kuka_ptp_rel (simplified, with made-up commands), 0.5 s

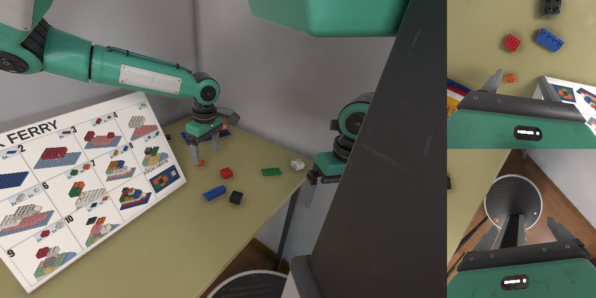R joints -37 16 -40 126 -12 -88 41, 124 -102 108, 0 0 -100, 0 -100 0, 110. L joints 40 41 -92 108 41 -71 -58, 371 171 83, 1 1 -100, -72 69 0, 80. Torso joints 857. Base. Camera -204 190 491, 82 -11 -56, -12 -99 1

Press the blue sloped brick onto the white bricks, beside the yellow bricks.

R: PTP_REL {A1 0.07, A2 -0.04, A3 0.03, A4 -0.03, A5 0.06, A6 -0.06, A7 -0.04}
L: PTP_REL {A1 -4.05, A2 -0.98, A3 -7.63, A4 4.76, A5 -10.12, A6 0.16, A7 -5.80}
